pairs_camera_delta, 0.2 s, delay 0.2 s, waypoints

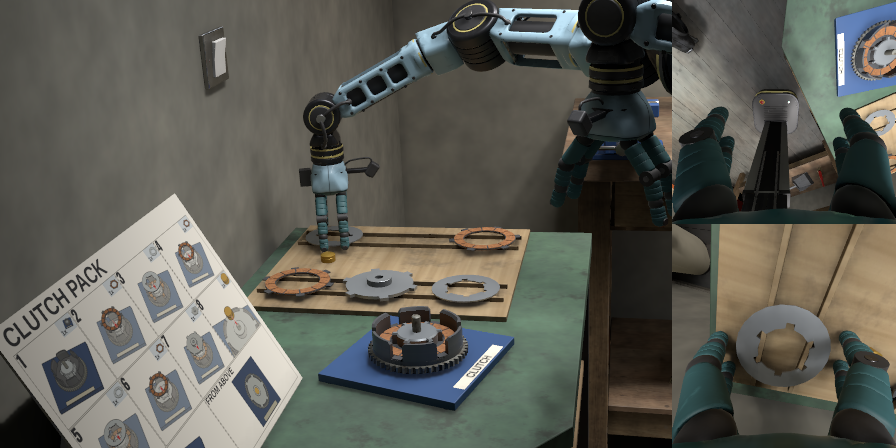R -4 13 1810, 8 94 32, 1 32 -95, 112, tips 19 -67 132, 19 66 131, -19 66 132, -19 -66 131. L 329 -27 1164, 8 94 33, -71 -17 68, 112, tips 19 66 131, 19 -66 131, -19 -66 131, -19 66 131. Base. Camera 628, -8 -94 -33

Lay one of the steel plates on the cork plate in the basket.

R: position x=+0 y=+6 z=+2 rotation rx=+0.3 ry=-0.7 rz=+0.1 grip=-14 thumb thumb_x=+0 thumb_y=+10 thumb_z=+0 index index_x=+0 index_y=-9 index_z=+0 middle middle_x=+0 middle_y=-9 middle_z=+0 ring ring_x=+0 ring_y=+8 ring_z=+0 | L: position x=+0 y=+0 z=+0 rotation rx=+0.0 ry=+0.0 rz=+0.1 | base forward=+0 left=+0 turn_left=+0.0
